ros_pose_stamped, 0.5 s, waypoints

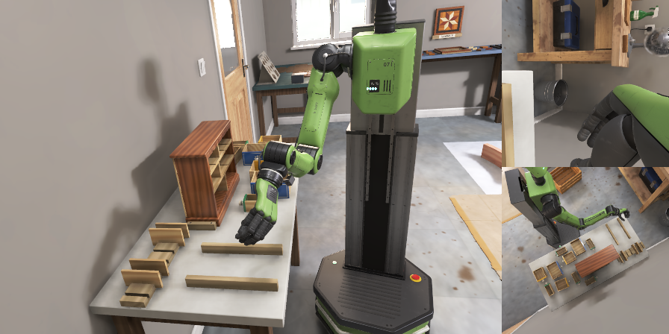R 662 -258 168, 43 -61 -66, 77 63 -8, 23, tips 15 28 124, 21 66 125, 4 66 126, -12 66 122. Base. Camera 1252 74 663, -81 -40 -42, -39 91 -11
pose: {position: {x: 0.6617, y: -0.2576, z: 0.1678}, orientation: {x: 0.375, y: 0.831, z: -0.209, w: 0.355}}
gripper: {position: 0.0233}
thumb: {thumb_x: 0.0152, thumb_y: 0.0278, thumb_z: 0.1242}
index: {index_x: 0.0209, index_y: 0.0658, index_z: 0.1253}
middle: {middle_x: 0.0044, middle_y: 0.0663, middle_z: 0.1255}
ring: {ring_x: -0.0122, ring_y: 0.0665, ring_z: 0.1219}
base: {forward: 0.0000, left: 0.0000, turn_left: 0.000}

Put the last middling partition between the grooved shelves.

pose: {position: {x: 0.5872, y: -0.4200, z: 0.1076}, orientation: {x: 0.520, y: 0.750, z: -0.250, w: 0.325}}
gripper: {position: 0.0244}
thumb: {thumb_x: 0.0154, thumb_y: 0.0271, thumb_z: 0.1242}
index: {index_x: 0.0209, index_y: 0.0663, index_z: 0.1253}
middle: {middle_x: 0.0045, middle_y: 0.0668, middle_z: 0.1255}
ring: {ring_x: -0.0120, ring_y: 0.0669, ring_z: 0.1219}
